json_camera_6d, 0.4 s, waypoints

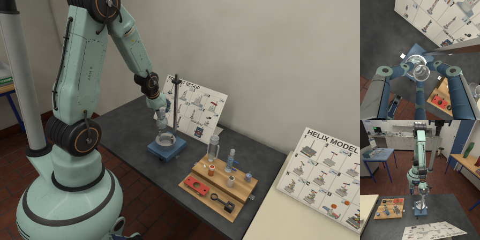R -89 -34 1071, 18 52 83, 87 30 -38, 30, tips 0 -23 146, 20 11 146, -20 11 146. Base. Camera 1551, 5 -81 -58
{"arm": {"position": [-0.089, -0.034, 1.071], "rotation": [0.450, -0.798, 0.400, 0.874, 0.303, -0.378], "gripper": 0.030, "thumb": [0.000, -0.023, 0.146], "index": [0.020, 0.011, 0.146], "middle": [-0.020, 0.011, 0.146]}, "base": [0.000, 0.000, 0.000]}

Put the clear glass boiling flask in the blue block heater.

{"arm": {"position": [-0.063, -0.023, 1.070], "rotation": [0.480, -0.784, 0.394, 0.853, 0.312, -0.419], "gripper": 0.015, "thumb": [0.000, -0.018, 0.144], "index": [0.016, 0.007, 0.144], "middle": [-0.015, 0.008, 0.144]}, "base": [0.000, 0.000, 0.000]}
